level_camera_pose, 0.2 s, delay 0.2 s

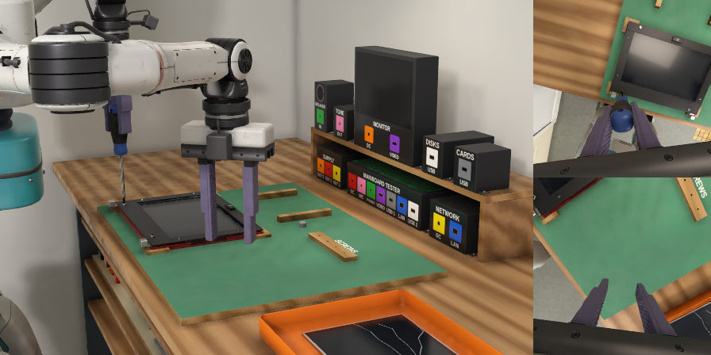R -60 391 1164, 0 100 0, 95 0 -30, 50. L -292 301 1559, 0 100 0, 73 0 -69, 31. Base. Camera 489, 0 25 97, 100 2 0
R485598541500600500595500470050 L427575640500600500573500431031 B500500500

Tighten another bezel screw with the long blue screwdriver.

L427576640500600500493500400000
